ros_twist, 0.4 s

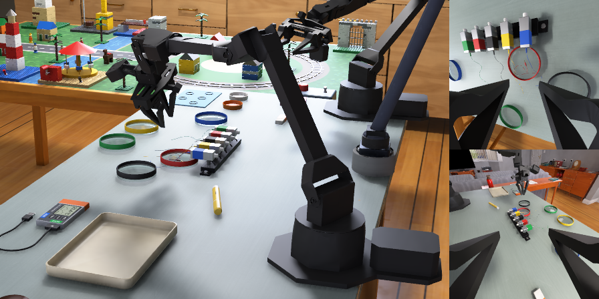R 253 -237 222, 49 76 -42, 85 -52 6, 66. L 474 119 123, -10 -34 -94, 17 92 -35, 40. Camera -23 1682 640, 21 -92 -34, -97 -23 1

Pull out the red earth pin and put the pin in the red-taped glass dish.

finished: true
